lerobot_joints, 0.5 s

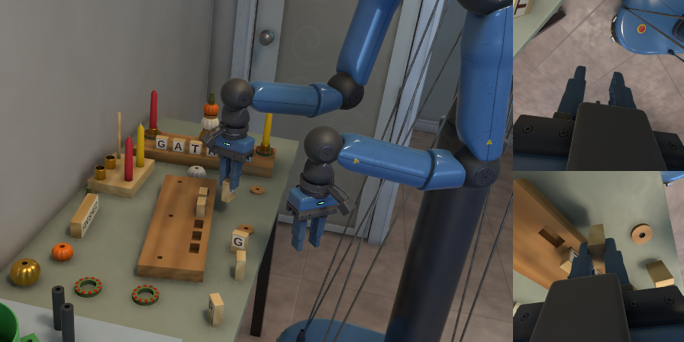R joints -20 5 95 2 -100 150, 442 -74 95, -1 4 -100, -77 63 3, 19. L joints -5 -19 120 0 -101 -67, 319 194 102, 1 0 -100, -95 -31 -1, 33. Torso joints 792. Base. Camera 685 1208 803, -21 -86 -46, -98 18 11
{"right_j1.pos": -20.2, "right_j2.pos": 5.0, "right_j3.pos": 95.3, "right_j4.pos": 2.1, "right_j5.pos": -100.0, "right_j6.pos": 149.9, "right_grip.pos": 20, "left_j1.pos": -4.9, "left_j2.pos": -18.6, "left_j3.pos": 119.7, "left_j4.pos": 0.1, "left_j5.pos": -100.8, "left_j6.pos": -66.7, "left_grip.pos": 35, "t1.pos": 791.7, "forward.pos": 0.0, "left.pos": 0.0, "turn_left.pos": 0.0}

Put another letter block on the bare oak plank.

{"right_j1.pos": -28.8, "right_j2.pos": 19.6, "right_j3.pos": 77.6, "right_j4.pos": 2.7, "right_j5.pos": -97.0, "right_j6.pos": 139.1, "right_grip.pos": 13, "left_j1.pos": -4.9, "left_j2.pos": -18.6, "left_j3.pos": 119.7, "left_j4.pos": 0.2, "left_j5.pos": -100.7, "left_j6.pos": -66.7, "left_grip.pos": 35, "t1.pos": 791.7, "forward.pos": 0.0, "left.pos": 0.0, "turn_left.pos": 0.0}
